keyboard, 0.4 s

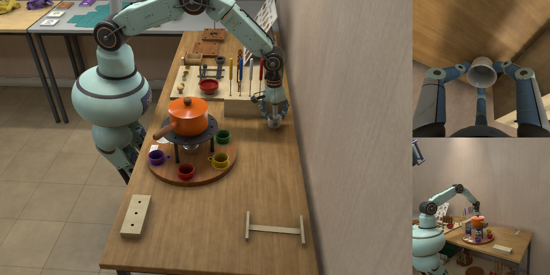R 247 837 1181, 9 99 -5, 10 4 99, 47, tips 0 -31 146, 27 16 146, -27 16 146. Base. Camera 882, -2 62 79, 100 3 0

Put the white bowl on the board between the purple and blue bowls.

> a57 r22 s11 x15
